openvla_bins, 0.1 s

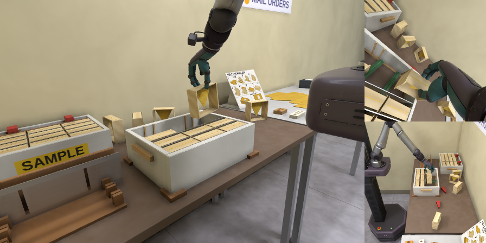R 69 -135 760, 17 88 43, -62 -24 74, 34, tips 15 21 125, 24 70 125, 7 71 125, -10 43 55, -22 41 51. Base. Camera 1145, -5 -95 -31

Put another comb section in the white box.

128 134 131 131 131 124 52 128 128 128 128 128 128 128 128 128 128 128 128 128 128 128 128 128 128
